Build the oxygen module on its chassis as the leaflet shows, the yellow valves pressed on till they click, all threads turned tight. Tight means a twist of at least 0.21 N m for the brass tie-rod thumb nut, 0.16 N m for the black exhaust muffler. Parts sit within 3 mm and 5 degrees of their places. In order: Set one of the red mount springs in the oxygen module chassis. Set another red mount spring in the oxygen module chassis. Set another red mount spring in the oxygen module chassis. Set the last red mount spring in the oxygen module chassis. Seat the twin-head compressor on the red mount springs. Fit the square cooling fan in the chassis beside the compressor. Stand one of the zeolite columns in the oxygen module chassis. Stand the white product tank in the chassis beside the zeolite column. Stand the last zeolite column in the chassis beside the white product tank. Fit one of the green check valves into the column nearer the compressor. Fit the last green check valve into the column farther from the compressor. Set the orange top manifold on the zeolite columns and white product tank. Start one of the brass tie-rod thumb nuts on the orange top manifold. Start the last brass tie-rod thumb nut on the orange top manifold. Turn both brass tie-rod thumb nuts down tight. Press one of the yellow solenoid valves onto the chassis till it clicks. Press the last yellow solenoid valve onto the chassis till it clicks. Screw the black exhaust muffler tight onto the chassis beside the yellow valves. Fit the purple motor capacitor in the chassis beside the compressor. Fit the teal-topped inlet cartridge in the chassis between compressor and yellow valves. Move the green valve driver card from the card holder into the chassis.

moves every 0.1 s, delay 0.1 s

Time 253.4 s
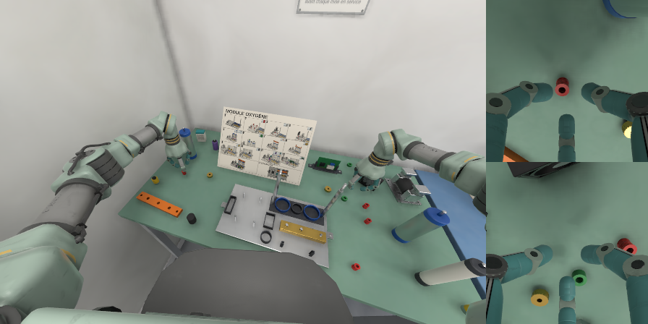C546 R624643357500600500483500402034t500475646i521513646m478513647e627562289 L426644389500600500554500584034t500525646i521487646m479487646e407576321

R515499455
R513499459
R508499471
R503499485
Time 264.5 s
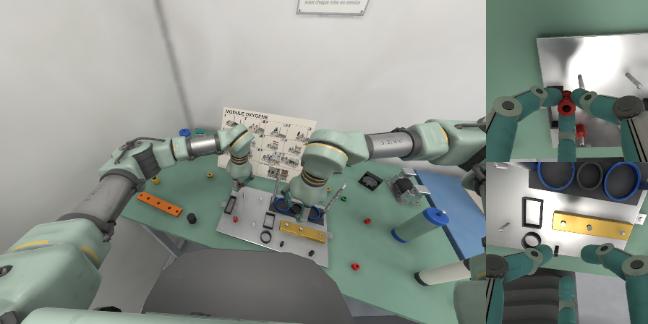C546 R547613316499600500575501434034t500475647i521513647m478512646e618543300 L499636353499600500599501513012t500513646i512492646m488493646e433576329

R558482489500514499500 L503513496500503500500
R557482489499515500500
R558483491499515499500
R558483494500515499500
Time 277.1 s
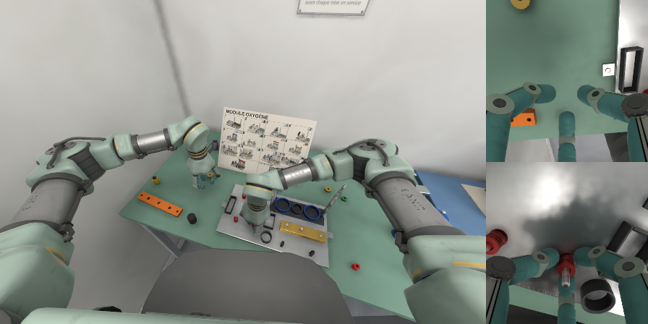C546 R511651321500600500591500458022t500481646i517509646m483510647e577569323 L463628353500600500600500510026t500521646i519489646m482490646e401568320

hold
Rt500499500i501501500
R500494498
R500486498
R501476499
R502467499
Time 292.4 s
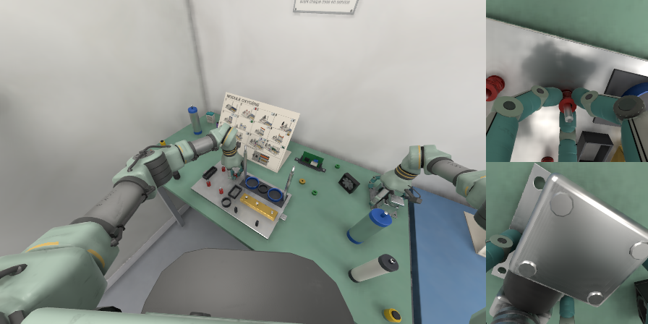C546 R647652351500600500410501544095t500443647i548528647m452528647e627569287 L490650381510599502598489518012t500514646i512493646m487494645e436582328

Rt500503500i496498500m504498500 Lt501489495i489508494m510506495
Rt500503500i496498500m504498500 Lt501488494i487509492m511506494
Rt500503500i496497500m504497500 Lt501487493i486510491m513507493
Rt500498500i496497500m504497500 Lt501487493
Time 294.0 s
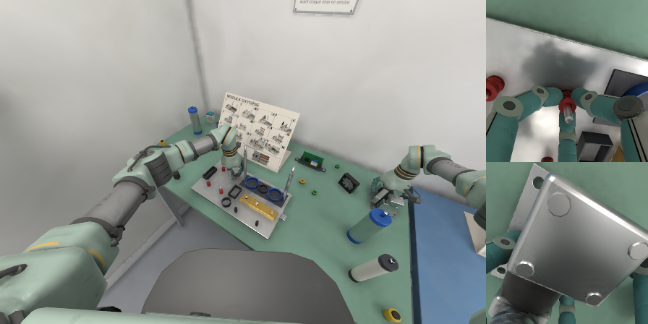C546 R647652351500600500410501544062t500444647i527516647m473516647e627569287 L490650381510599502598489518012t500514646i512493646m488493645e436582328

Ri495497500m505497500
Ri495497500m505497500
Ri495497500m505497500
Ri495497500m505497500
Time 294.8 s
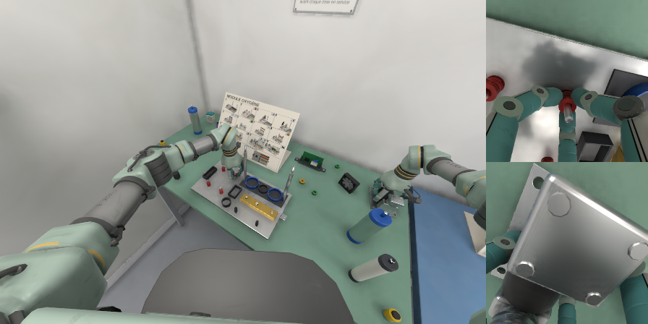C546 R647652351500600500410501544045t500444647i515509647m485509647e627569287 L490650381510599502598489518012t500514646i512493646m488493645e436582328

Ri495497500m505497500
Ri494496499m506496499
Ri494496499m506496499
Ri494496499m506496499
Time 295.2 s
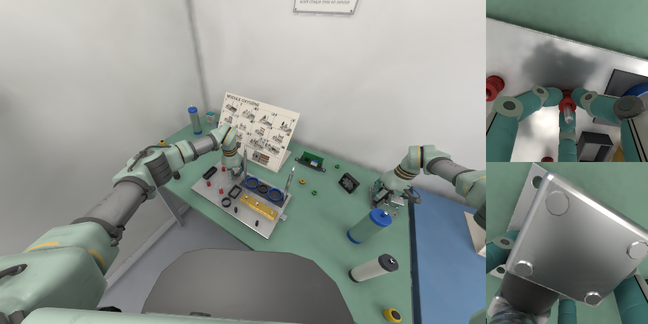C546 R647652351500600500410501544038t500444647i511507648m489507648e627569287 L490650381510599502598489518012t500514646i512493646m488493645e436582328

Ri494496499m506496499
Rt500501500
Rt500507500i492494495m508495495
Rt500512499i487491490m513491490
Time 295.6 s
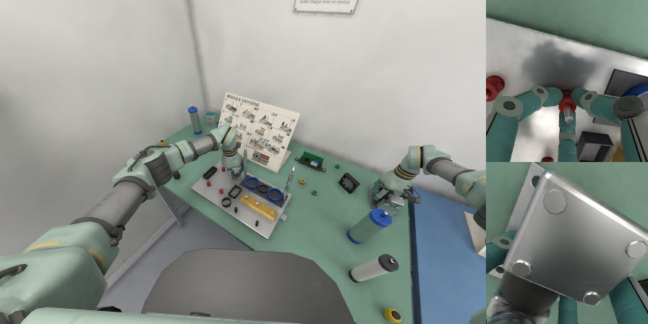C546 R647652351500600499410501544033t500445647i507506648m493506648e627569287 L490650381510599502598489518012t500514646i512493646m488493645e436582328

Rt500516498i483489487m517489487 Lt501487493m512508493
Rt500514499m515489488
Rt500519498i480487485m520487485 Lt501490495i490508494m509506495
Rt500529494i470481473m530481473 Lt500497498i496503498m503502498
Rt500535492i466478466m534478466 Lt500501500i501500500m500499500
Rt500535491i465477464m535477465 Lt500502500i502499500m498499500
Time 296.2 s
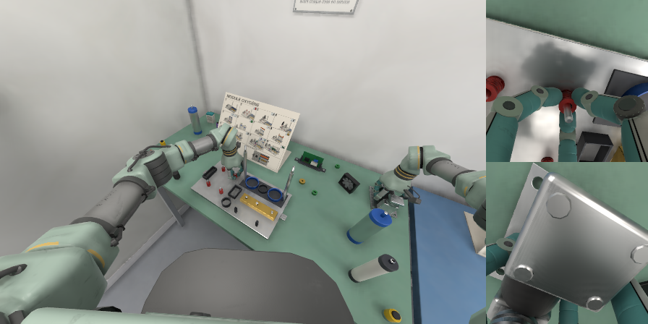C546 R647653351500600499410501544027t500449646i505505646m495505646e627569287 L490650381510599502598490518014t500515646i513493646m487493646e436582328

Rt500535491 L498499498t500503500i503499500m497498500
Lt500504500i503498500m497498500
hold
Lt500503500i503498500m498499500
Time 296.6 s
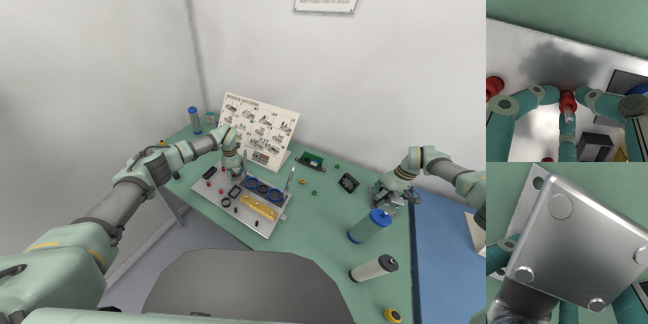C546 R647653351500600499410500544027t500450646i505505646m495505646e627569287 L490650380510599501598490518021t500519646i516491646m484491646e435582327

hold
Lm499499501
R498493498 L499496499m499499501
R498484498500497500500 L498486498
R497472498500494500500 L497474498
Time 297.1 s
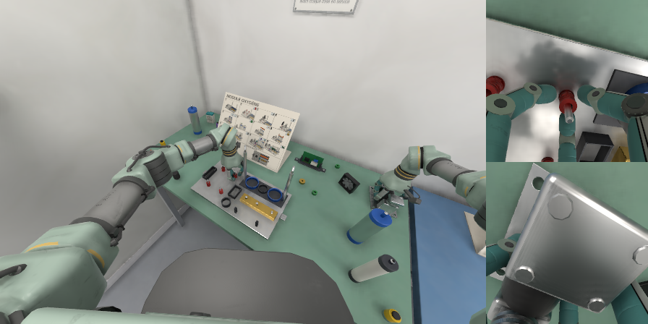C546 R647652351500600499410500544027t500450646i505505646m495505646e627569286 L490649380510599501598490518026t500521646i518489646m482490646e435581327

R493458499501487499500e506474498 L490462495
R487445499500481499500e507470496 L481457492500500501500
R476442500500476499500 L465462488500500503500
R465447501500474499500 L451474484499500503500
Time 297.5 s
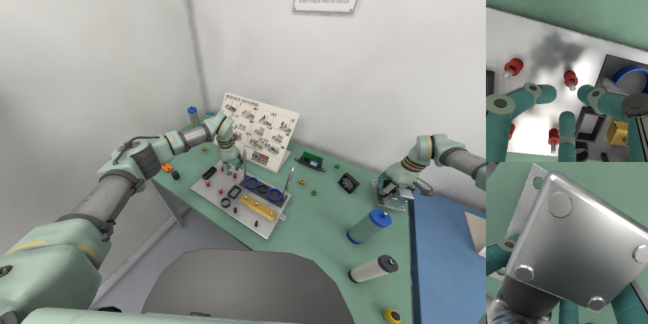C546 R643635351500600500403500523027t500450646i505505646m495505646e631558282 L483635378509600502598491518026t500521646i518489646m482490647e425573328

R455458502500473499500 L442483482499500503500
R448467503500473499500 L440489481499500503500
R444479503500473499500 L440491480499500504500
R442485504500473499500 L441491481499500504500
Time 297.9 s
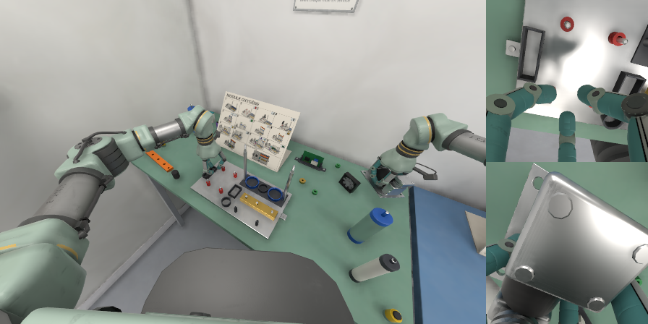C546 R626624352500600500401500488027t500450646i505505646m495505646e632551282 L462629372504600501598496518026t500521646i518489646m482490647e407568323

R442488503500473499500 L444491482499500504500
R441489503500473500500 L451492484
R441491503500473500500e483495525 L468494488
R442494503500474499500e481495526 L485497493500500501500e495502496
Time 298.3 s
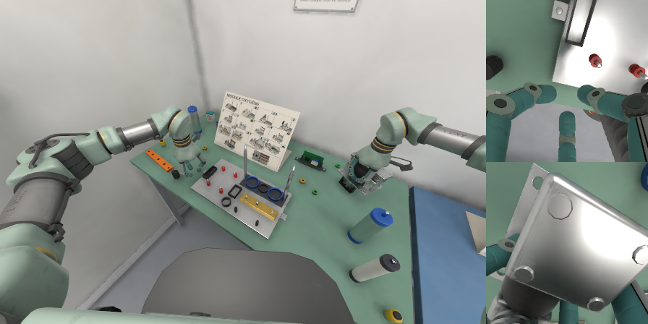C546 R604622354500600500411500454027t500450646i505505646m495505646e628550288 L444627367501600500598499519026t500521646i518489646m482490647e393565316

R450503503500476499500e480499526
R461512501500479499500e483504521
R477510500501486500500
hold
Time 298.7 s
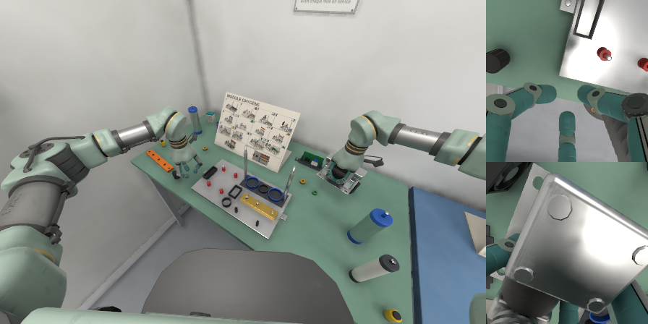C546 R589627355501600499427500432027t500450646i505505646m495505646e623552295 L444628366500600500598500519026t500521646i518489646m482490647e394566315

R498496499
hold
hold
B500501500
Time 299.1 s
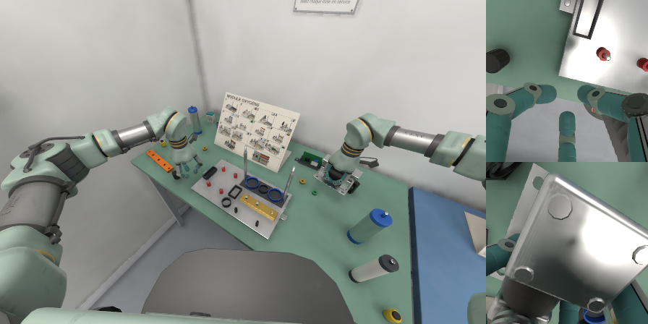C546 R588628355500600500428500431027t500450646i505505646m495505646e623552295 L444628366500600500598500519026t500521646i518489646m482490647e393566315

B504509498
R498494498 B510521496
R495494500501500498500 B515530494
R492493502 B514529494
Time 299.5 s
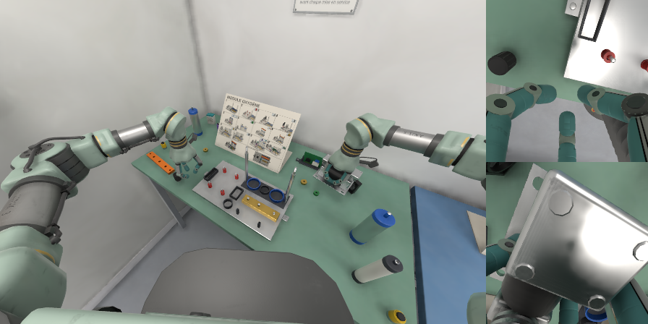C546 R587628356500600500428500431027t500450646i505505646m496505646e620552297 L442627367500600501598500519026t500521646i518489646m482490647e391566317

B510519496
hold
hold
hold
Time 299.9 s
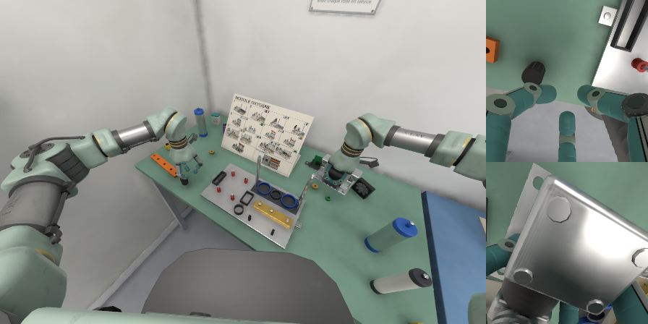C546 R590627354501600500428501431027t500450646i505505646m495505646e626552293 L445628365501600500598499519026t500521646i518489646m482490647e396566314

hold
L496501501
hold
hold
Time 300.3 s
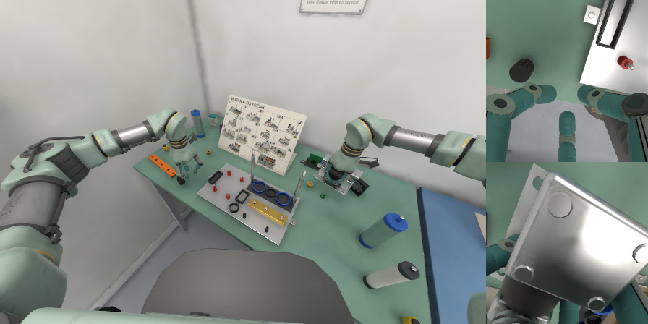C546 R588628356500600501428501431027t500450646i505505646m495505646e621552296 L443628367500600500598500519026t500521646i518489646m482490647e392566316

hold
hold
hold
hold
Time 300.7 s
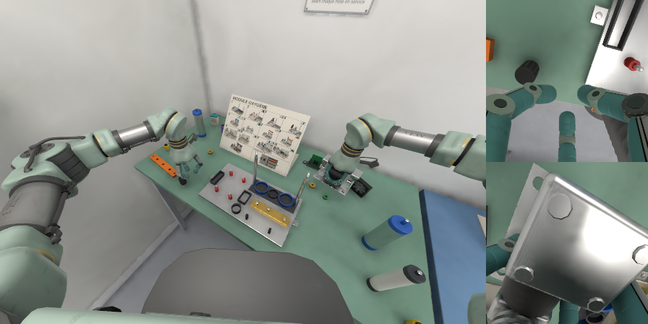C546 R589627355501600500428501431027t500450646i505505646m495505646e623552295 L444628366500600500598500518026t500521646i518489646m482490647e394566315

R498484498
R495472500
R489456500
R483448500501498499500
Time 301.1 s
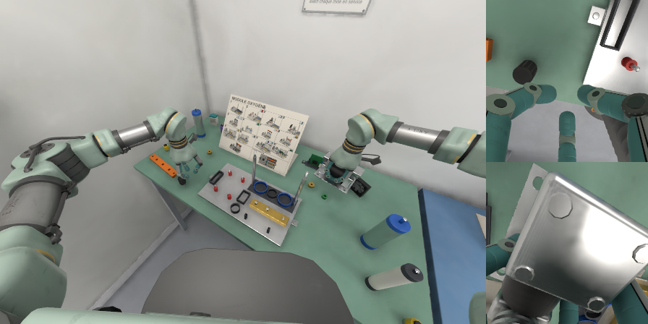C546 R587620355501600500428501431027t500450646i505505646m495505646e623548295 L444628366500600500598500519026t500521646i518489646m482490647e393566315

R473445500501489499500
R463447501501480499500
R452455502500473499500
R446462503500470499500
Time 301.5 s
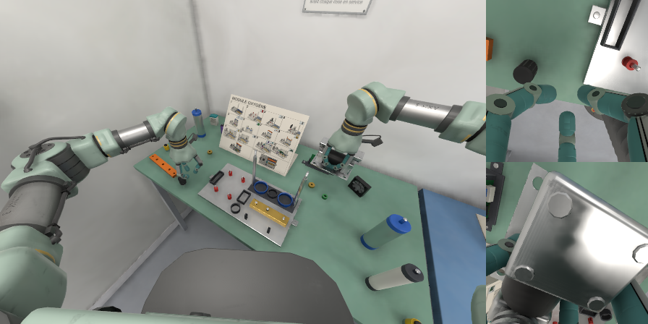C546 R575603357501600501444501417027t500450646i505505646m495505646e617538299 L444628366500600500598500519026t500521646i518489646m482490647e393566316

R441470504500469499500
R440474504501469500500
R439476503501470500500
R440476503501470500500
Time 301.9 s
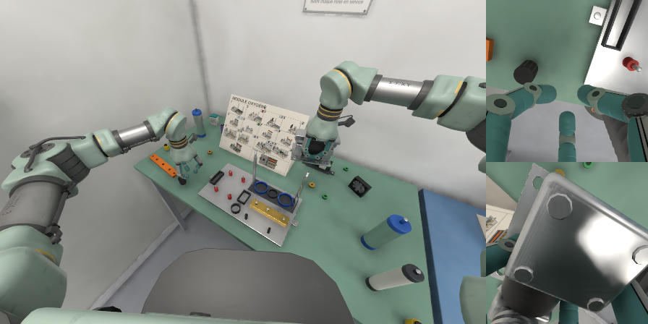C546 R554594358501600501481501402027t500450646i505505646m495505646e604531308 L444628366500600500598500519026t500521646i518489646m482490647e394566315

R440477503501470500500
R440477503501470500500
R440477503501470500500
R440476503501469500500
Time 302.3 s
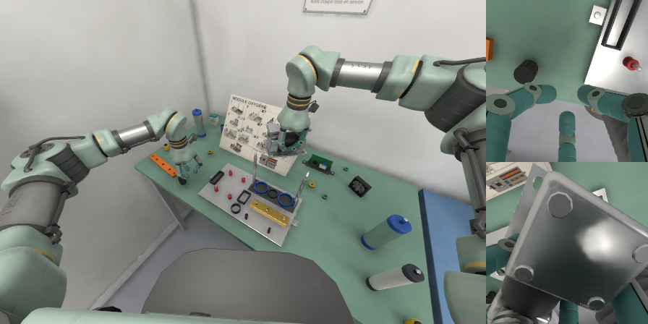C546 R531587360501600500520500402027t500450646i505505646m495505646e587526316 L444628366500600500598500519026t500521646i518489646m482490647e394566315

R440477503501469500500
R440478503501470500500
R440485503501470501500
R441494503501470501500
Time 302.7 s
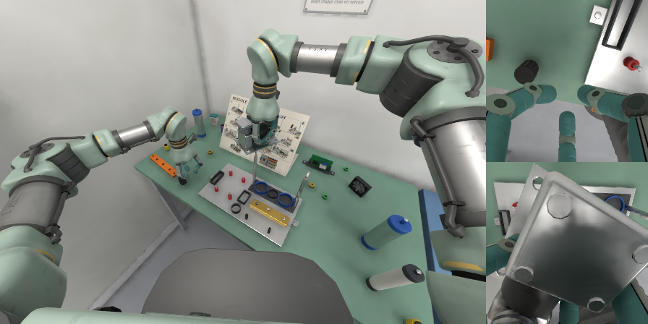C546 R508581362501600500557499418027t500450646i505505646m495505646e565521320 L444628366500600500598500519026t500521646i518489646m482490647e394566315

R448512502501469501500
R459530502501471501500
R475546501501480501500
R488554500
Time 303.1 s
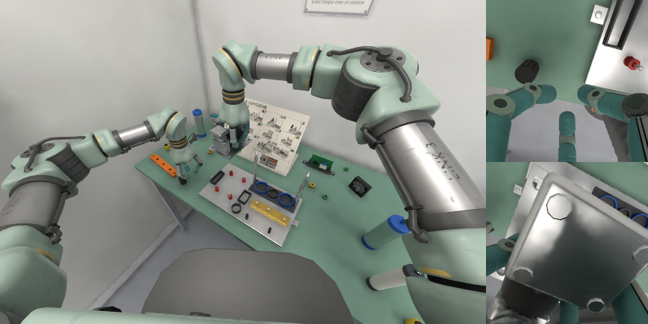C546 R491592364501600500582499443027t500450646i505505646m495505646e550528323 L444628366500600500598500519026t500521646i518489646m482490647e395566315

R498558499
R501559498
R501558498
R500556497
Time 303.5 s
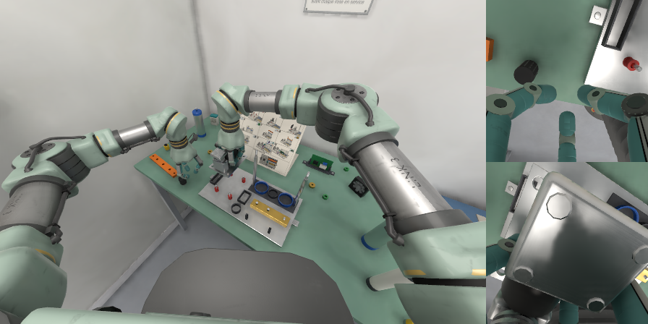C546 R490616364501600500583499445027t500450646i505505646m495505646e548543326 L444628366500600500598500519026t500521646i518489646m482490647e394566315

R500550497
R501542498
R502532498
R502522498
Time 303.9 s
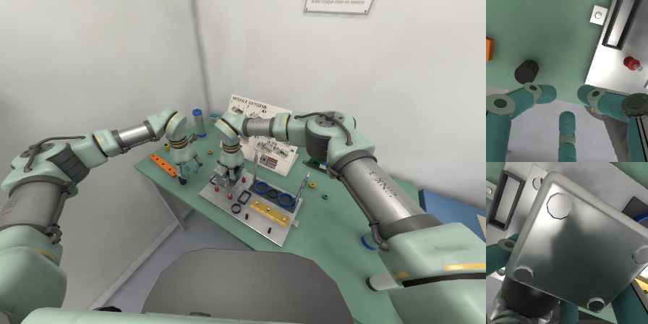C546 R490635364501600500583499444027t500450646i505505646m495505646e547556326 L444628366500600500598500519026t500521646i518489646m482490647e395566315

R502510498
R501501498
hold
hold
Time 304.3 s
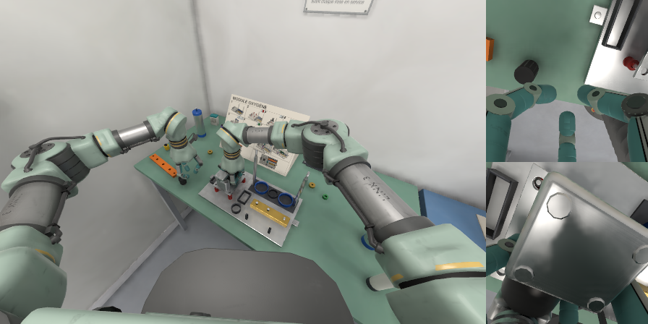C546 R490639364501600500583500445027t500450646i505505646m495505646e547558326 L444628366500600500598500519026t500521646i518489646m482490647e395566315

hold
hold
R502494498501500502500
hold
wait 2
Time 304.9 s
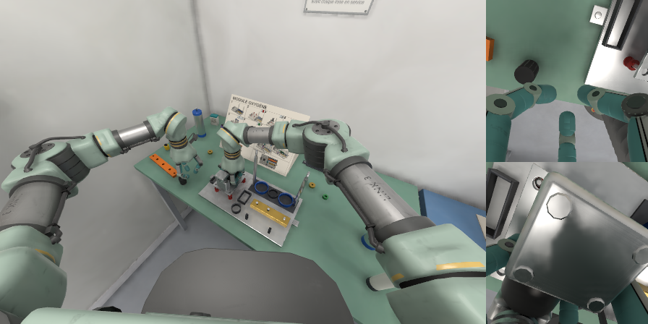C546 R490639364500600501583501444027t500450646i505505646m495505646e548558326 L444628366500600500598500519026t500521646i518489646m482490647e395566315

R501496499
R500497500
R500498500
R500498499
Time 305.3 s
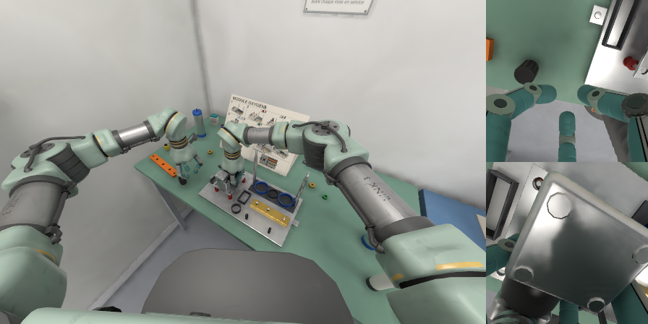C546 R490639364500600501583501445027t500450646i505505646m495505646e547559326 L444628366500600500598500519026t500521646i518489646m482490647e395566315

R501499498
R501502498
R501507498
R501511498
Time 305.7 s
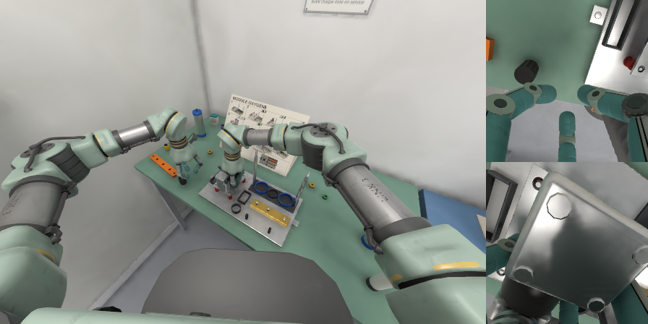C546 R490642364500600501583501444027t500450646i505505646m495505646e547561326 L444628366500600500598500519026t500521646i518489646m482490647e395566315

R501507498
R501501498
hold
hold
R501500498500500500500t500530493i470481472m529481472
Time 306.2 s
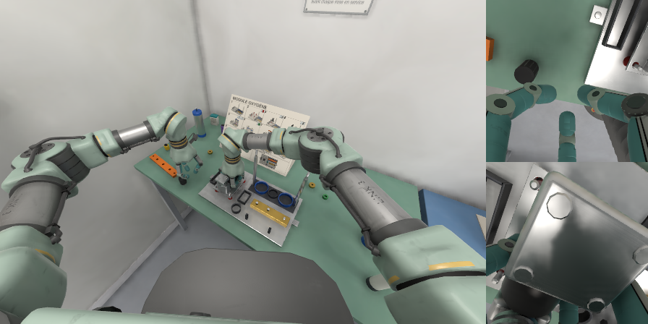C546 R490645364499600501583501445027t500450646i505505646m496505646e546563326 L444628366500600500598500519026t500521646i518489646m482490647e395566315

Rt500513500i497496495m502496495
Rt500493502i535518503m464518503
Rt500486501i545523502m451525501
R502499498t500483500i552526499m449526499
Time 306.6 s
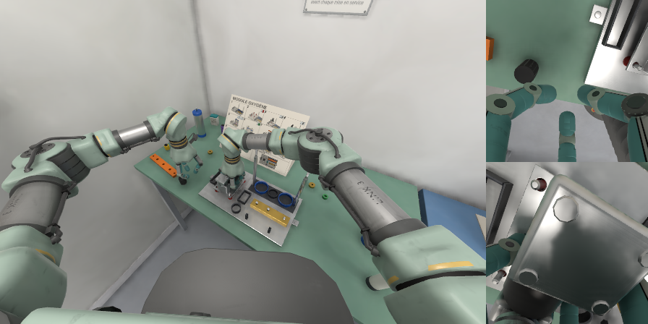C546 R490644365499600501583501444064t500444647i527517649m473517649e546563326 L444628367500600500598500519026t500521646i518489646m482490647e395566316

Rt500491499i541522493m459522493
Ri529516491m473515492
Rt500501500i506503498m493504498
Ri493496502m506496502
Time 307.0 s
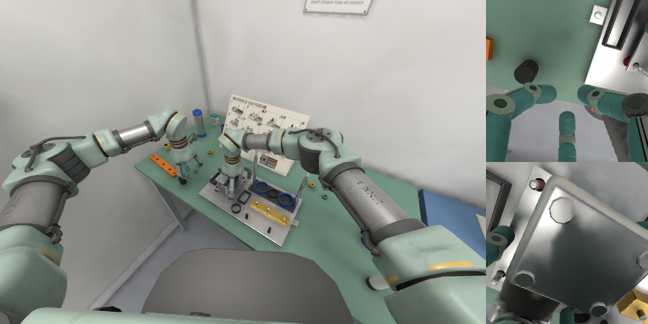C546 R490645365500600501583501444131t500435646i567538642m433539642e546563326 L444628366500600500598500519026t500521646i518489646m482490647e395566316

Ri489494504m511494504
R501491498 L501498498
R501478499
R501463499
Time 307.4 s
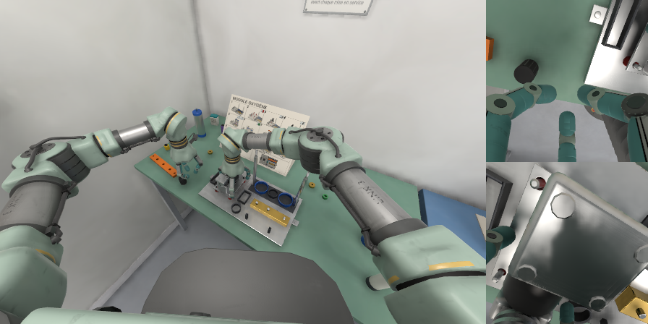C546 R490642365499600501583501445114t500436647i557532646m443533646e546561326 L444628366500600500598500519026t500521646i518489646m482490647e395566316

R502450498
R502441498t500504500i492496500m508495500
R502437498500502500500t500509500i489494500m511494500
R501436498499504500500t500509500i489494500m511494500
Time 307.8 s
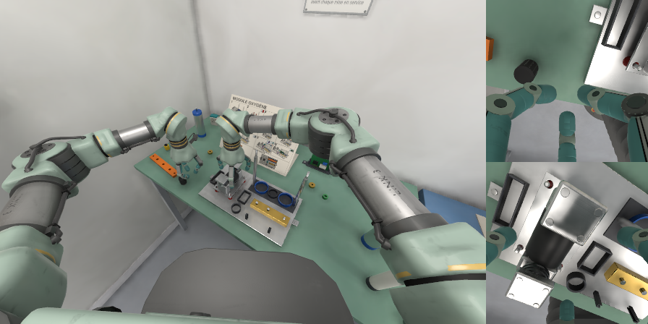C546 R490622365499600501583501444101t500440647i550529646m450529646e549547327 L444628366500600500598500519026t500521646i518489646m482490647e395566316

R501437498499505500500t500507500i489494500m511494500
R504437498499505500500t500505500i489494500m511494500
R511438499500506500500t500506500i489494500m510494500
R523445499500506500500t500507500i490494500m510494500
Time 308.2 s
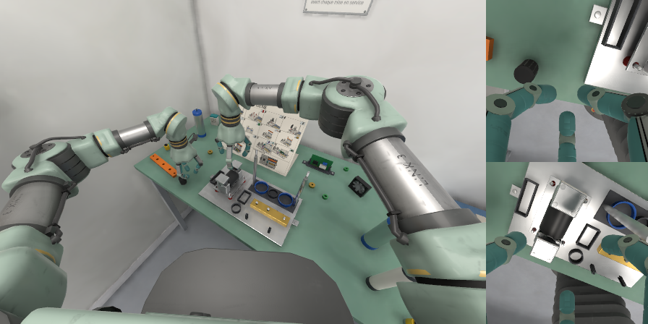C546 R491599365500600501579501438076t500448647i537522646m463522646e550532325 L444628366500600500598500519026t500521646i518489646m482490647e395566316

R538457499500506500500t500510500i490494500m510494500e529477494
R551474499500506500500t500512500i491495500m510494500e541487495
R559492500500506500500t500512500i496498500m504498500e547498496
R562505500500506500500t500512500i497498500m503498500
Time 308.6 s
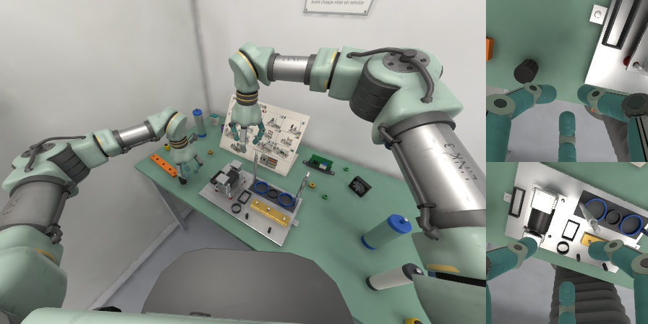C546 R508588365499600501574501432051t500462647i527516646m473516647e565525322 L444628366500600500598500519026t500521646i518489646m482490647e395566316

R561514500499506500500t500503499i494497499m506497499
R560517500499506500500t500512496i481489493m519489493
R560518500500506499500t500504499i496498499m504498499
R560518500500506499500t500515496i487492494m513492494
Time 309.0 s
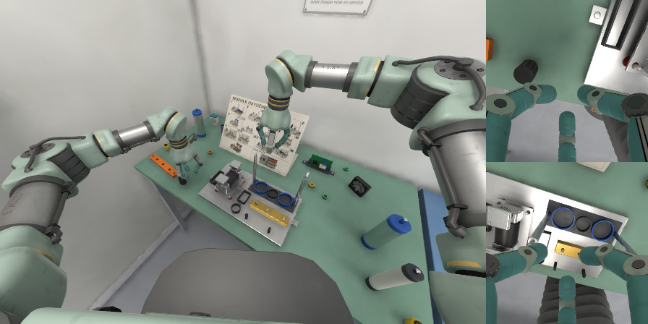C546 R530594366499600500568501427025t500473644i515509643m485509643e584529319 L444628366500600500598500519026t500521646i518489646m482490647e394566316

R560518500500506500500t500498502i510505503m490505503
R560518500500505500500
R561518500500505500500t500493503i511506504
R560518500500506500500m495503502
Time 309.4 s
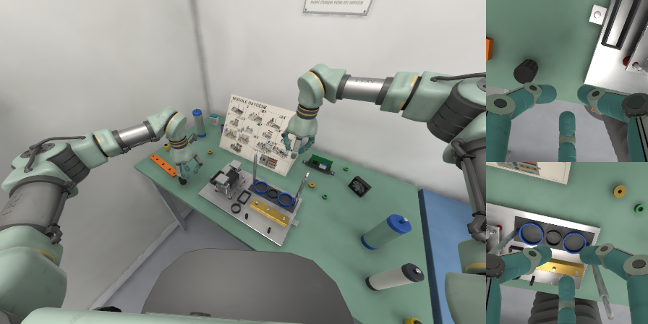C546 R552601366500600500563501422038t500472646i524513646m477513646e599533313 L444628366500600500598500519026t500521646i518489646m482490647e394566316

R560518500500506500500
R559518500500506499500
R559518500500506499500
R559517501500506500500
